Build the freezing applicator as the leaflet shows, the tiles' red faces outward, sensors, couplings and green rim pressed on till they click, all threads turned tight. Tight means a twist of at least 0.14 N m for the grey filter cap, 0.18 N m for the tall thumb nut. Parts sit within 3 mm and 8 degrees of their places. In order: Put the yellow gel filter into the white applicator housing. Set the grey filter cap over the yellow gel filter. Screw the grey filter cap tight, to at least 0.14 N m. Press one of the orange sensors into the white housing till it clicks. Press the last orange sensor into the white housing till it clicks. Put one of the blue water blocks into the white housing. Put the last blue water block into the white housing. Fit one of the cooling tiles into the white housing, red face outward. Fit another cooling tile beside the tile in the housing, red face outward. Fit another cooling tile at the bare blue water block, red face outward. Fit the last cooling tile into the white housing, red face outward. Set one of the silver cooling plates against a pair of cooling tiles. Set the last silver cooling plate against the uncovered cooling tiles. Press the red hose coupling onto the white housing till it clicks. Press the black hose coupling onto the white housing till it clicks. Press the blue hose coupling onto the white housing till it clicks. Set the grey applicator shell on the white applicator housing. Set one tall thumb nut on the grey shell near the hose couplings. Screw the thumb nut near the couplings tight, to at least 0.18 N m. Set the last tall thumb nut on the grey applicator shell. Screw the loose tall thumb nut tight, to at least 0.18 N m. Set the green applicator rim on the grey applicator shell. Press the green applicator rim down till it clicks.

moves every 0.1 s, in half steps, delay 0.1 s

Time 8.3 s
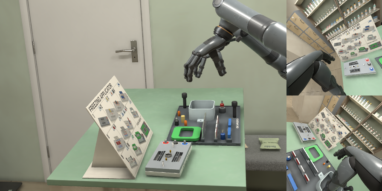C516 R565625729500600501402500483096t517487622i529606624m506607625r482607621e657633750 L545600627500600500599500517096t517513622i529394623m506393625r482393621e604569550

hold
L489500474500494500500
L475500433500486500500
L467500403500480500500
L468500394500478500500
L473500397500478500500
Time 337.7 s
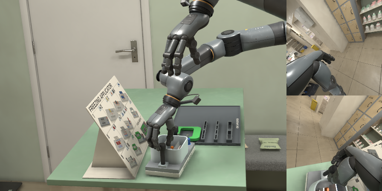C516 R506656616500600500417500444030t517523623i525568624m506569624r487540567e579588697 L521570545500600500571500570096t517513622i529394623m506393625r482393621e612547518

Rt500502501m500497501r500500501
Rt500503500i500496500m500496500
Rt500504500i500496500m500496500
Rt500504500i500501500m500501500
Ri500498499m500499499
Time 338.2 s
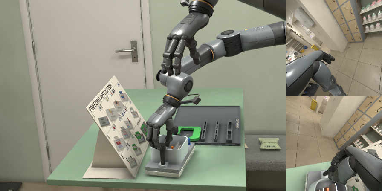C516 R506656616499600500417500444021t517527623i525565625m506565624r487540567e579588698 L520570545500600500571500570096t517513622i529394623m506393625r482393621e612547518

Rt502520494i499490497m500491496r500500498
Rt504535485i498481493m500482492r500500497
Rt505541479i498477491m500479490r500500497
Rr500500497
Rt506540479i498477491m500479490r500500497
Rr500500497
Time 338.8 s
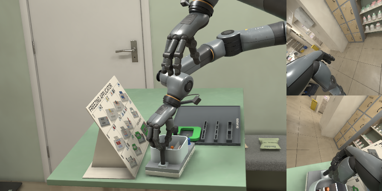C516 R506656616500600500417500444016t517531623i525563624m506563624r487540563e580588698 L520570545500600500571500570096t517513622i529394623m506393625r482393621e612547518

Rr500500497
hold
Rt506540479r500501497
R500502500502522499500e500496494
R499504498502554499500
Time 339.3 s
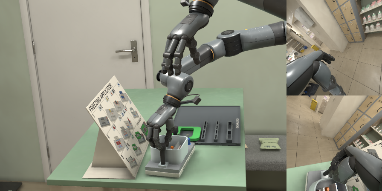C516 R506656616499600500417499445016t517531623i525563624m506563624r487541559e580588698 L521570545500600500571500570096t517513622i529394623m506393625r482393621e612547518

R499506498500576500500r500501499
R497506499500590500500
R497506499502598499500
R496506500502602499500
R497506499502594499500
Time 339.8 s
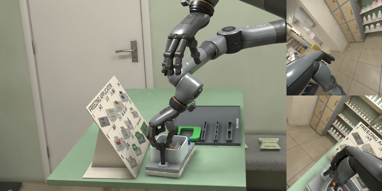C516 R505656616499600500401499511016t516530623i525562624m506563624r487542557e577583686 L521570545500600500571500570096t517513622i529394623m506393625r482393621e612547518

R498504501502558499500
hold
Rt508541479r500501499
hold
R500504500500508500500
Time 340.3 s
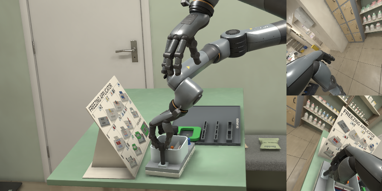C516 R505656616499600500415499553016t515530623i525562624m506563624r486542557e578584672 L521570545500600500571500570096t517513622i529394623m506393625r482393621e612547518

R498504501500536500500
R496504502499560498500
R498504501501544497500t509541478
R498504501502518499500
hold
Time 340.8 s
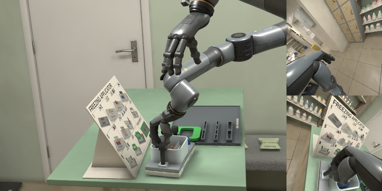C516 R505656616499600500434499575016t515530623i525562624m506563624r486543556e582585660 L521570545500600500571500570096t517513622i529394623m506393625r482393621e612547518

hold
R498502501t506532487i499483494m500484493
R498498501499498498500t502512497i500494498m500494498
R498498501499494498500t500499500i500501500m500501500
R500500500500482500500i500501500m500501500
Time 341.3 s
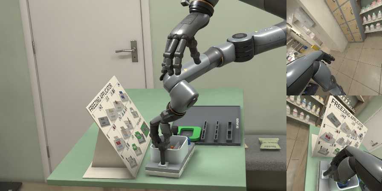C516 R505655616499600501435499576017t516529623i525562625m506563624r486543556e582585659 L521570545500600500571500570096t517513622i529394623m506393625r482393621e612547518

R500500500500452500500t500499500i500502500m500502500e480498573
R502500499499422498500i500502500m500502500
R503500501499408498500t500495500i501505500m500505500r500499502
R503500503499406498500m500506500r500499505
R506502504499406498500t501497500m500503500r500499505
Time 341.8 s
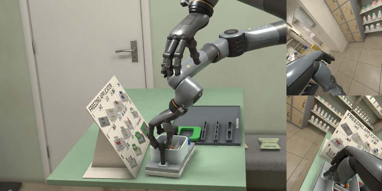C516 R505655616499600501406499535025t516526624i525566625m506567624r486543557e578584678 L520570545500600500571500570096t517513622i529394623m506393625r482393621e612547518

R505502502497406499500t501500500m500499500r500499505
R503502501498410501500i500501500m500499500r500499505
R501500502498418501500t500501500r500499504e508520540
R499498503498442501500r500499503
R497498503498474501500
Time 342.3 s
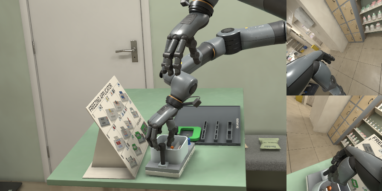C516 R506656616500600501411500455030t517523623i526569625m506570625r487541565e579586696 L520570545500600500571500570096t517513622i529394623m506393625r482393621e612547518

hold
hold
hold
hold
hold
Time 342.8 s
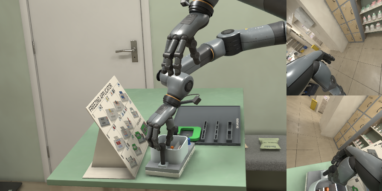C516 R506656616499600500417499445030t517524624i526570625m506570625r487540566e579588698 L520570545500600500571500570096t517513622i529394623m506393625r482393621e612547518

R502502499
hold
R502500499500498500500
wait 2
Rt500505500i500495500m500495500
R502500499
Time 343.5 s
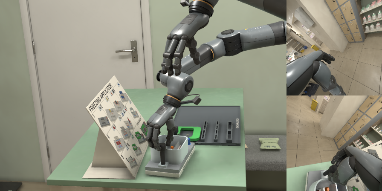C516 R506656616499600500417499444030t517524623i526570625m506570625r487540566e579588698 L520570545500600500571500570096t517513622i529394623m506393625r482393621e612547518

Rt500505500i500495500m500495500
Rt500504500i500495500m500499500
Rt501500500i500499500
Rt502518494i499491497m500491496r500500499
Rt503530488i499485494m500485493r500500497
Rt503530487i499485494m500484493
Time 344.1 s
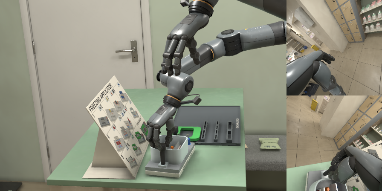C516 R506656616499600500417499444018t517530623i525564625m506565624r487540566e579588698 L520570545500600500571500570096t517513622i529394623m506393625r482393621e612547518

Ri499484495r500500497
Rt504529488i499485495r500500497
Rr500500497
Rr500500497
hold
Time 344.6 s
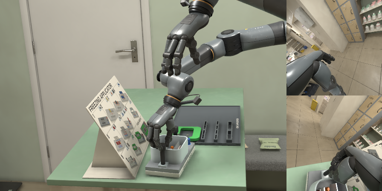C516 R506656616499600500417499444017t517531623i525563624m506565624r487540561e579588698 L520570545500600500571500570096t517513622i529394623m506393625r482393621e612547518

Rr500501497
hold
R500498500
Rr500501499
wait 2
R500500500501532497500
R499502498501562497500
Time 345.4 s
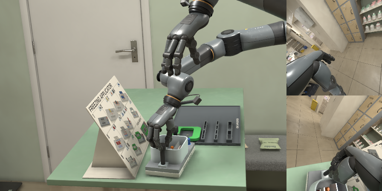C516 R506656616499600500417499444017t517531623i525563624m506565624r487542557e579588698 L520570545500600500571500570096t517513622i529394623m506393625r482393621e612547518

R497502499501550502500t504531487i499483494m500483493r500501500
R498502501501522502500t505535484i499482493m500481492
Rt507539481i498480492m500479491
Rt508540479i498479491m500478489
R499502503500502500500
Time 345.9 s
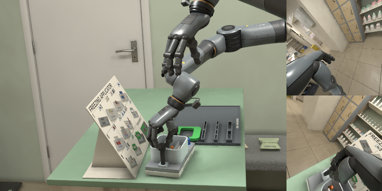C516 R506656616499600500404499473016t515531623i525562624m506565624r486543557e578583693 L521570545500600500571500570096t517513622i529394623m506393625r482393621e612547518

R499502503500528500500
R498502501502558499500
R498502501502552499500t507539480i498480492m500479490
R499502503500524500500t506533485i499484494m500482492r500500499
Rt508535483i499483493m500481491
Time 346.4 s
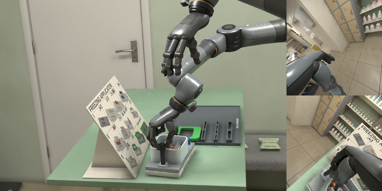C516 R506656616499600500400499501016t515531623i525562624m506565624r486543557e577581687 L521570545500600500571500570096t517513622i529394623m506393625r482393621e612547518

Rt509539480i498481492m500479490
R501502502500502500500t509541478i498480491m500478489
R499502503502528499500
R499502503502560499500t509541479
R499502503500554500500
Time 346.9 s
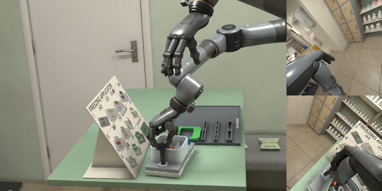C516 R505656616499600500401499511016t515531623i525562624m506565624r486543556e577581685 L521570545500600500571500570096t517513622i529394623m506393625r482393621e612547518

R501502502500524500500
R502502504 L500498504
hold
R502502504500504500500t512541479
R500502504500530500500
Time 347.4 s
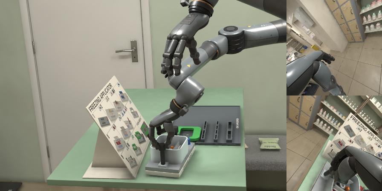C516 R505656616499600500406499534016t513531623i525561624m506565624r486543556e577581678 L520570545500600500571500570096t517513622i529394623m506393625r482393621e612547518

R499502503500560500500
R501502502502552499500
R502502504502524499500
hold
Rt513541478m500477489
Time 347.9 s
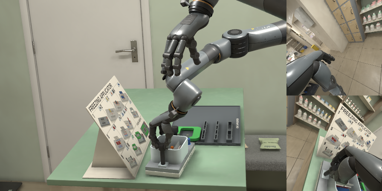C516 R505656616499600501421499561016t513531623i525561624m506565624r486543556e579583668 L520570545500600500571500570096t517513622i529394623m506393625r482393621e612547518

R502502504500504500500
R502502504500522500500
R499500503500544500500
R499500503500554500500
R502500504500538500500t515541478i498481492
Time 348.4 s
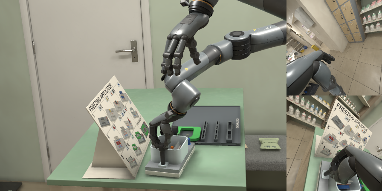C516 R505656616499600501431499572016t513531623i525561624m506565624r486543556e581584661 L520570545500600500571500570096t517513622i529394623m506393625r482393621e612547518

R504502505500516500500
hold
hold
R503498503t510525491i499489496m500486494
R503496503t501502500i500499500m500499500
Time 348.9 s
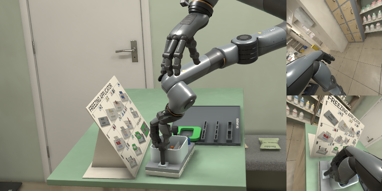C516 R504656616499600501443499582016t512531623i525561624m506565624r486543556e585585652 L520570545500600500571500570096t517513622i529394623m506393625r482393621e612547518

R503496503500496500500t500499500i500501500m500501500
R503496503500486500500t500499500i500502500m500501500
R503496501500462500500t500499499m500502499
R503498501499438498500t500499500i500502500m500502500e470488601
R504500500499422498500t502495500i501506500m500504500r500499503
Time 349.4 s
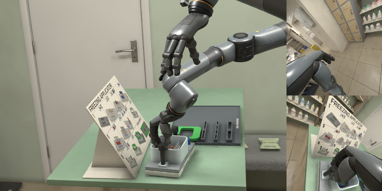C516 R505655616499600501433498574022t512527623i525564624m506567625r486543556e581584660 L520570545500600500571500570096t517513622i529394623m506393625r482393621e612547518

R504500498497408499500t504495500i501507500m500502500r500499505 L500500500
R504502498499400498500t504497500i500504500r500500506
R504500500499396498500t503500500r500499505
R504498500497400499500r500499505
R504498500497410499500r500499504
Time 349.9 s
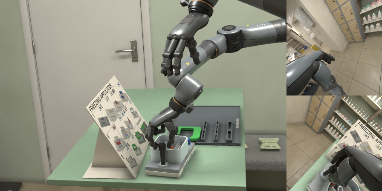C516 R505656616500600501400500500031t516523623i526570624m506570624r487542562e577582687 L520570545500600500571500570096t517513622i529394623m506393625r482393621e612547518

R503498501498420501500r500499503e509512542
R500498500496442502500
hold
hold
R500498500 L501500502
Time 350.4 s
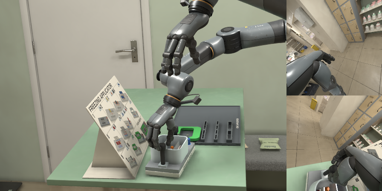C516 R506656616500600501417500445030t516524623i526570624m506570624r487540567e579585697 L520570545500600500571500570096t517513622i529394623m506393625r482393621e612547518

Rt500499500i500501500 L501500502
Rt500503500i500497500m500495500
hold
Ri500497500m500495500
Rt500503501i500497501m500501500
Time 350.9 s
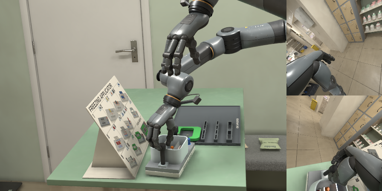C516 R506656616500600500417500445026t517525623i525568624m506567625r487540567e579585697 L520570545500600500571500570096t517513622i529394623m506393625r482393621e612547518

R500500500i500497501m500501500
Rt500503500i500496500
Rt500505500i499493500
Rt500502499i500498499m500499499
Rt502516495i499491497m500492497r500500498
Rt504530488i499484494m500485494r500500497
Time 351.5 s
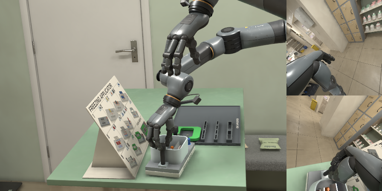C516 R506656616500600500417500445021t516528624i525564626m506567624r487540567e579585697 L520570545500600500571500570096t517513622i529394623m506393625r482393621e612547518

Rt505539481i498479491m500482492r500500497
Rt504531487i499483494m500486495r500500497
Rt504530488i499484494m500487495r500500497
Rr500500497
Rr500500497
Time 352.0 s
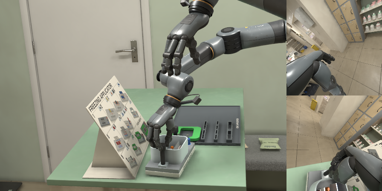C516 R506656616500600500417500445017t516531623i525563625m506565624r487540562e579585697 L520570545500600500571500570096t517513622i529394623m506393625r482393621e612547518

R500500500500506500500
R500502500500534500500r500501497
R499504498500558500500
R498504501502546499500t507534485i499482493m500484493
R497504503502520499500t510537482i498481493m500481492r500501499
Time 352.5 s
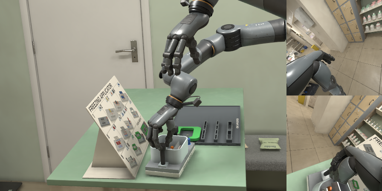C516 R506656616500600499407499465016t513531623i525562624m506566624r487541558e578581694 L521570545500600500571500570096t517513622i529394623m506393625r482393621e612547518

Rt512541479i498480492m500479490
Rt513541479r500502499
R497504503500502500500t514541478
R497504503500520500500
R497504503500538500500
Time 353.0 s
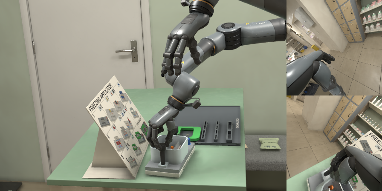C516 R506656616499600500404499473016t511531623i525561624m506566624r486543556e578580692 L521570545500600500571500570096t517513622i529394623m506393625r482393621e612547518

R497504503502532499500
Rt516541478
hold
Rt519541478m500478489
R499502507500504500500
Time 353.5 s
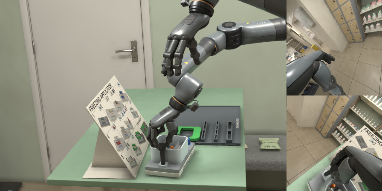C516 R506656615499600500400499490015t509531622i525559624m506566624r486543556e577579688 L521570545500600500571500570096t517513622i529394623m506393625r482393621e612547518

R499504507500518500500
R498504505501532497500
R499504507501528497500
Rt518542477
R499502507500506500500
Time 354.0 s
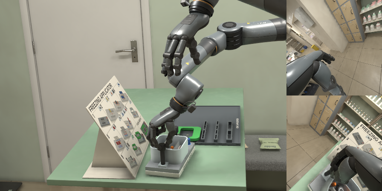C516 R506656615499600500400499504015t511531622i525559624m506566624r486543556e577578685 L521570545500600500571500570096t517513622i529394623m506393625r482393621e612547518

L500498504
hold
R499502509502502499500t507532484i499487494m500482492
R506498508501484497500t493497502i500497499m500497499
R512494508499464498500t490480507i500501500m500508502
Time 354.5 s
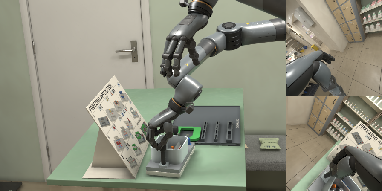C516 R504656615499600500400499506000t529552616i525559623m506559622r486543556e577578684 L520571544500600500571500570096t517513622i529394623m506393625r482393621e612547518

R512494508500470500500t490479507m500509502
R511500511502486499500t490480506i500501500m500508502
Rt490481505i500502500m500505501
Rt491477505i501506501m500506501r500499501
Rt488469505i501512501m500510501r500499505
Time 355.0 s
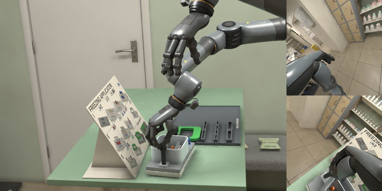C516 R506654614499600500401499487005t525543619i525561624m506568624r486543556e577578689 L521570544500600500571500570096t517513622i529394623m506393625r482393621e612547518

R499506513t489470502i501513500m500509500r500497506
R500484504t494484500i501509500m500505500r500498507
R502464499t501500500m500500499r500499505 L502500499
R507460512500502500500t503507500m500498500r500500504 L504500494
R513470538500504500500t503507500
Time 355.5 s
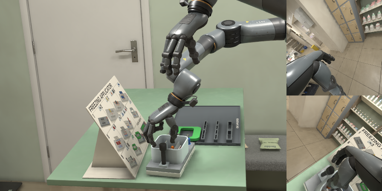C516 R505652617500600500401500488050t513510623i526575625m506578624r487540564e578577691 L520570546500600500571500570096t517513622i529394623m506393625r482393621e612547518

R516480571500508500500t502504500 L502498499
R518490596499510498500
R521496608499512498500
R523500609500512500500 L500500504
R523500609500512500500
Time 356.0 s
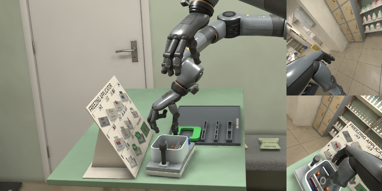C516 R510647636499600500400499495042t517517623i526576625m506576624r487540566e581571708 L521570545500600500571500570096t517513622i529394623m506393625r482393621e613547518

R522500608501512497500 L500500500
R523500609501512497500e545482568
R522500608499512498500e550478564
R522502606500512500500
R522506606502512499500
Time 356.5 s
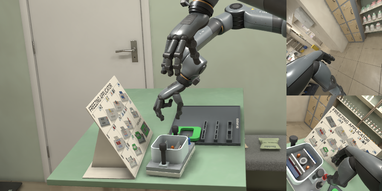C516 R516647665499600499400499506042t517517623i526576625m506576624r487540566e593566728 L520570545500600500571500570096t517513622i529394623m506393625r482393621e612547518

R522516601501512497500
R521530599499512498500
R519552587500510500500
R514568572500508500500
R508574546
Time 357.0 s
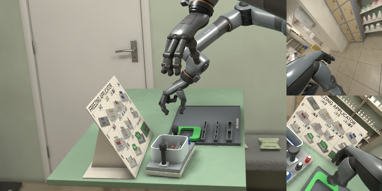C516 R521654692500600500401500517042t517517623i526576625m506576624r487540566e606566740 L521570545500600500571500570096t517513622i529394623m506393625r482393621e612547518

R506572526502502499500
R502558510
R502542504
R502524499
R500510500
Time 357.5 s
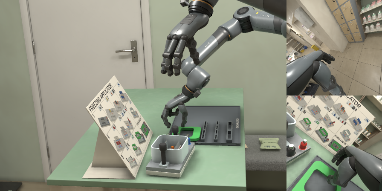C516 R523671699500600500402500519042t517517623i526576625m506576624r487540566e605573740 L520570545500600500571500570096t517513622i529394623m506393625r482393621e612547518

R500502500
hold
hold
R500514500
R500528500
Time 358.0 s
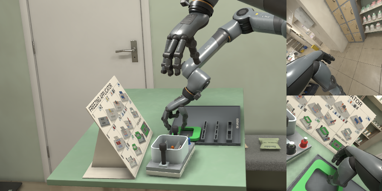C516 R523672699500600500402500519042t517517623i526576625m506576624r487540566e604574740 L520570545500600500571500570096t517513622i529394623m506393625r482393621e612547518

R500530500
R498520501498502501500
R500510500
hold
R502500499
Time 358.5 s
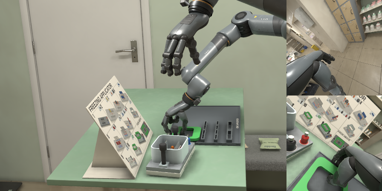C516 R523678699500600500402500520042t517517623i526576625m506576624r487540566e603577739 L520570545500600500571500570096t517513622i529394623m506393625r482393621e612547518

hold
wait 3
R498500501
hold
hold
hold
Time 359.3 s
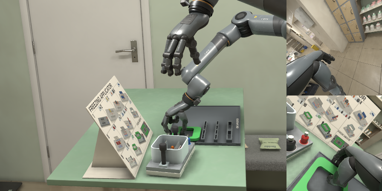C516 R522678699500600500402500520042t517517623i526576625m506576624r487540566e603577739 L520570545500600500571500570096t517513622i529394623m506393625r482393621e612547518

Rt500504500i500495500m500495500
hold
Rt500504500i500495500m500495500
Rt500504500i500495500m500495500
Ri500495500m500495500
Rt500504500i500495500m500495500
